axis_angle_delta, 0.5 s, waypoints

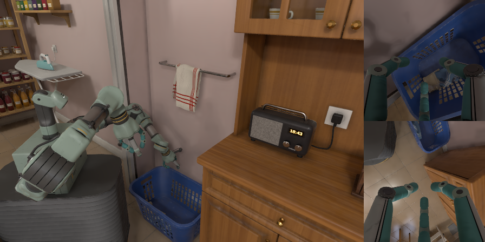R 409 -142 921, 27 19 -94, 95 -22 23, 30, tips 0 -22 146, 20 11 146, -20 11 147. L 561 394 455, 33 34 -88, 65 -76 -5, 66, tips 0 41 146, 35 -21 146, -35 -20 146. Camera 531 -909 1400, 6 90 -43, 100 -7 0

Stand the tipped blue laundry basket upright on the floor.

right position: 0.0 0.0 0.0; gripper: 2.9; thumb: 0.0 -0.1 0.0; index: 0.0 0.0 0.0; middle: 0.0 0.0 0.0
left position: -3.8 -1.3 6.7; rotation: -0.42 -0.06 0.90 14.8; gripper: 6.6; thumb: 0.0 0.0 0.0; index: 0.0 0.0 0.0; middle: -0.1 0.0 0.0
